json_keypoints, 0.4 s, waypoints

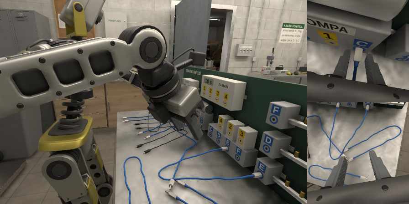R 341 -394 286, 53 25 -81, 42 -91 0, 45. L 617 56 73, 65 1 -76, 1 -100 0, 30. Base. Camera 198 -696 445, 20 94 -29, 98 -20 1
{"right": {"points": [277.9, -423.6, 383.5, 327.7, -364.5, 286.1, 355.2, -423.8, 286.1]}, "left": {"points": [538.7, 54.7, 163.6, 617.5, 30.8, 72.7, 616.9, 81.2, 72.9]}, "base": [0.0, 0.0, 0.000]}

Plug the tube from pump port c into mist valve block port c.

{"right": {"points": [278.1, -423.6, 383.5, 327.8, -364.5, 286.0, 355.4, -423.8, 286.0]}, "left": {"points": [515.4, 53.2, 192.8, 589.3, 23.2, 99.6, 593.0, 73.4, 100.0]}}
